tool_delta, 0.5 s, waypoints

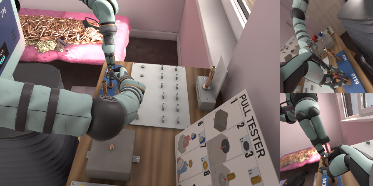R -103 598 669, -80 46 40, 45 0 89, 1, tips 12 29 104, 13 50 105, 5 36 62. L -96 543 663, 0 100 0, -24 0 97, 5, tips 13 -27 105, 13 -53 105, 6 -36 62. Base. Camera 668, 3 72 69, 100 -4 0

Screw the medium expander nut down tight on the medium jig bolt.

R499500500500500500499t500500500i500500500m500500500 L500500500500500559495t501487495i502511496m500500497 B500500500
